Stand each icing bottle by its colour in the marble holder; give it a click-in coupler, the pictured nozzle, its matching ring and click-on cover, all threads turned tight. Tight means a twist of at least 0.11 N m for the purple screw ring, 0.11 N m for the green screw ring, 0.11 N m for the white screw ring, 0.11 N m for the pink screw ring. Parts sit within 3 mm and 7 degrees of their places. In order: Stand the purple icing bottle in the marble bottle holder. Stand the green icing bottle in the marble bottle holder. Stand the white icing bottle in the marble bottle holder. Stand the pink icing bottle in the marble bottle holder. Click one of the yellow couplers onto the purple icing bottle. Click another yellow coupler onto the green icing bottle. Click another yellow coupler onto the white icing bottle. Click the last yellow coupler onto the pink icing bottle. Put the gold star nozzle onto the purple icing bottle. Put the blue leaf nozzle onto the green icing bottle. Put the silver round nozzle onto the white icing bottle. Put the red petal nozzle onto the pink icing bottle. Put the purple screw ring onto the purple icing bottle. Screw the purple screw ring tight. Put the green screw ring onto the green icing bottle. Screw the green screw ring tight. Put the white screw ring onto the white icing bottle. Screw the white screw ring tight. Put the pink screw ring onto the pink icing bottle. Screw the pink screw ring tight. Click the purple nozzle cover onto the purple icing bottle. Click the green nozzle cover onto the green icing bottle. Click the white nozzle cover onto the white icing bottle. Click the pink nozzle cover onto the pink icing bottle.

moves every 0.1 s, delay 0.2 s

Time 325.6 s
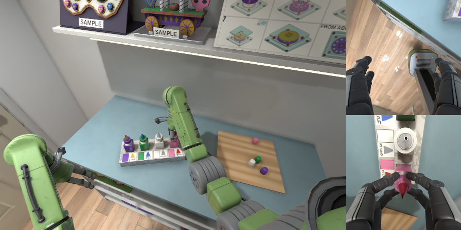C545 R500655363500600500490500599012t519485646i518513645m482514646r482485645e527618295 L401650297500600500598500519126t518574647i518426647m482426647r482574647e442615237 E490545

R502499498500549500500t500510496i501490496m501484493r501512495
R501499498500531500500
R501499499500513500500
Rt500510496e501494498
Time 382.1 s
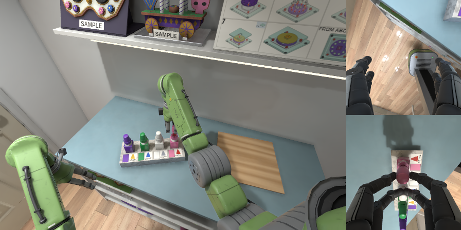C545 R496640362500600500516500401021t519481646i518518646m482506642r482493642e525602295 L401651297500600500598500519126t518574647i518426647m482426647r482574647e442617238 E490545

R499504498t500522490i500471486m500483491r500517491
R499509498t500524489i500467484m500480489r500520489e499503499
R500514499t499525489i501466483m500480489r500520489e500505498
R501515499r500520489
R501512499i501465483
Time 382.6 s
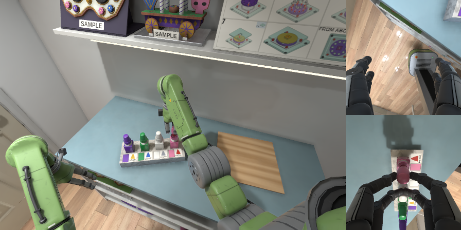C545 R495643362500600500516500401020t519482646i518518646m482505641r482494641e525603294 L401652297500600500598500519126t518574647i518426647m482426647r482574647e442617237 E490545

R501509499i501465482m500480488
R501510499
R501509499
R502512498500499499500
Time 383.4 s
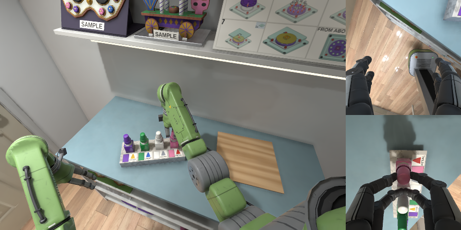C545 R495650363501600501517501401019t517483646i518518646m482505642r482495641e525608294 L401652298500600500598500519126t518574647i518426647m482426647r482574647e442617239 E490545

hold
R502518497
R501513498
R501508498
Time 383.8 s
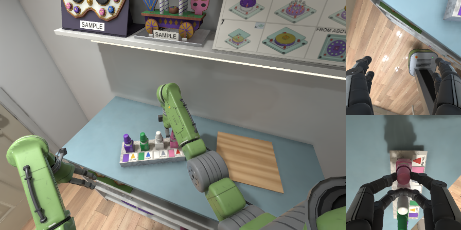C545 R495651364502600502517502401018t518483645i518518645m482505642r482495641e525608295 L401652298500600500598500519126t518574647i518426647m482426647r482574647e441617239 E490545

R501502498
R501497498
R501494498
R501492498
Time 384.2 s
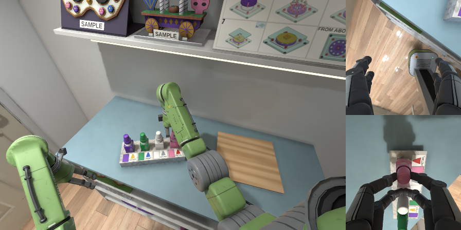C545 R495650363502600501517500401018t518483645i518518645m482505642r482495641e525607294 L401652298500600500598500519126t518574647i518426647m482426647r482574647e442617238 E490545

hold
hold
hold
hold
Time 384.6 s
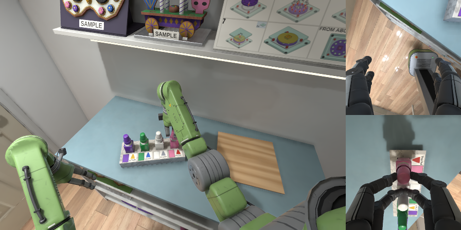C545 R495648362501600500517500401019t518483646i518519646m482505642r482495641e525606293 L401651297500600500598500519126t518574647i518426647m482426647r482574647e442617237 E490545

R501502499
R501505499
R501504499
hold
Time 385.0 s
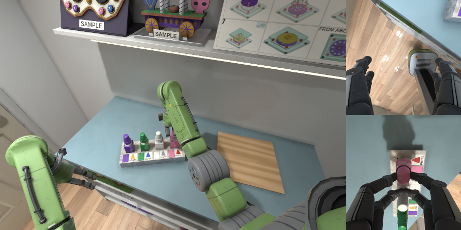C545 R495649362501600500517500401019t518483646i518519646m482505642r482495641e525606293 L401651297500600500598500519126t518574647i518426647m482426647r482574647e442617237 E490545

hold
Rt501517493i500472487m500485492r500515492
R500500499t500506498i500490497m500494498r500506498
Rt500499500i500501500m500501500r500499500
Rt500499500i500501500m500501500r500499500
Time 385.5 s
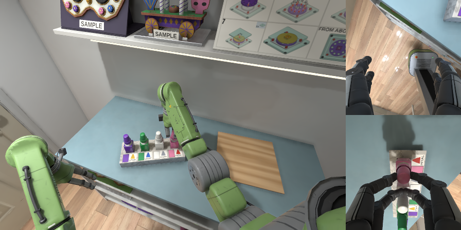C545 R495650362501600500517500401019t518483646i518519646m482505642r482495641e525607294 L401651297500600500598500519126t518574647i518426647m482426647r482574647e442617238 E490545

Rt500498500i500501500m500501500r500499500
Rt500498500i500501500m500502500r500498500
R501500499t500494500i500505500m500508501r500492501
Rt500488500i500512500m500519503r500482503
Rt500484501i500516500m500525504r500476504
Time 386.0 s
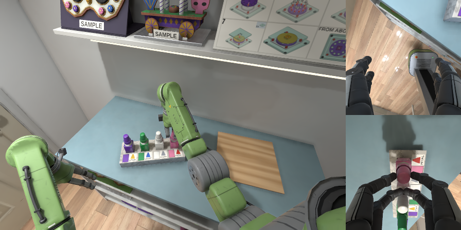C545 R495650362501600500517500401025t518480646i518521647m482507643r482492642e525607294 L401651297500600500598500519126t518574647i518426647m482426647r482574647e442617238 E490545

Rt501487501i500513500m500523503r500478503
Rt501493500i500507500r500485501
Rm500508500
Rr500496500
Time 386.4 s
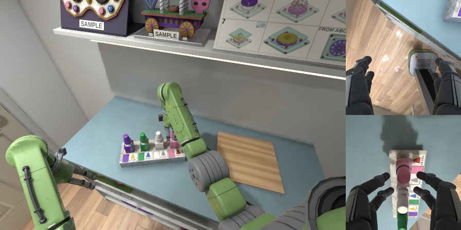C545 R495650362501600500517500401057t518464647i518536647m482533647r482468646e525607293 L401651297500600500598500519126t518574647i518426647m482426647r482574647e442617238 E490545

hold
R501498499
R501490499
R501480498
R504472495
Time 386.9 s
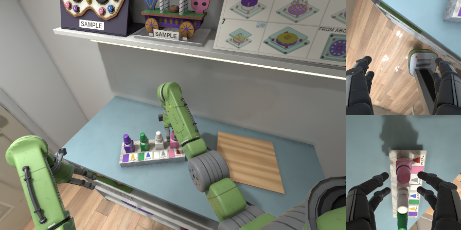C545 R495650362501600500517500401059t519462646i518537647m482538646r482463646e525607293 L401651297500600500598500519126t518574647i518426647m482426647r482574647e442617238 E490545

R508469492
R519476486
R531486482
R540497487
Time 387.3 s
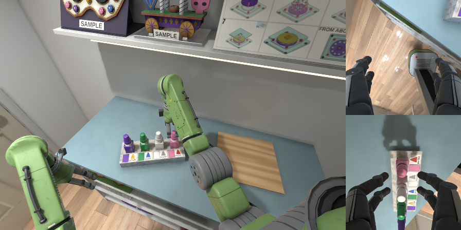C545 R497639360501600500517500401059t519462646i518537647m482538646r482463646e526600292 L401652297500600500598500519126t518574647i518426647m482426647r482574647e442617237 E490545

R543504496
R536510502
R528513504
R529512506
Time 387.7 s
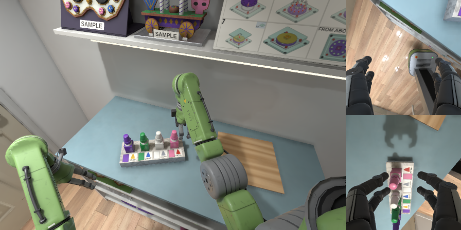C545 R512637356500600501517501401059t519462646i518537647m482538646r482463646e534599287 L401651297500600500598500519126t518574647i518426647m482426647r482574647e442617238 E490545

R535508506
R541504502
R544502498
R539501491
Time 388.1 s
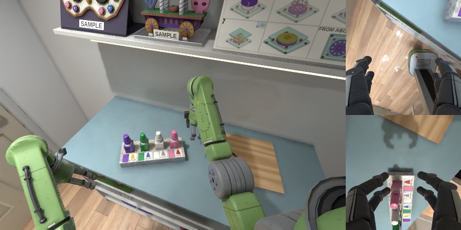C545 R525641359500600500517500401059t519462646i518537647m482538646r482463646e539602286 L401652297500600500598500519126t518574647i518426647m482426647r482574647e442617237 E490545

R530500486
R519499486
R511499488
R505500493e502504497
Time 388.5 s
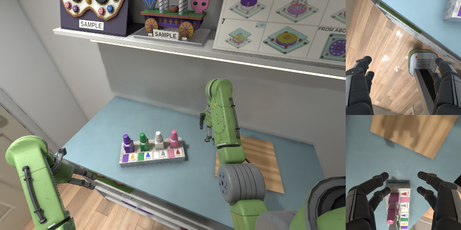C545 R541642356500600500517500401059t519462646i518537647m482538646r482463646e545603283 L401651297500600500598500519126t518574647i518426647m482426647r482574647e441617238 E490545

R502500497
hold
hold
hold
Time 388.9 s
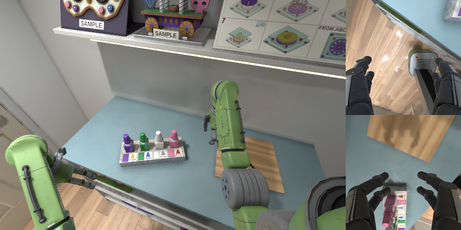C545 R545642354500600500517500401059t519462646i518537647m482538646r482463646e546603280 L401651297500600500598500519126t518574647i518426647m482426647r482574647e442616238 E490545

hold
hold
hold
hold
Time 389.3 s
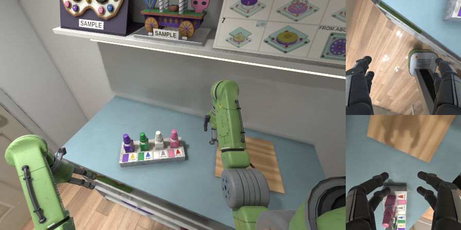C545 R545642354501600500517500401059t519462646i518537647m482538646r482463646e546603280 L401651297500600500598500519126t518574647i518426647m482426647r482574647e442616238 E490545

hold
hold
hold
hold
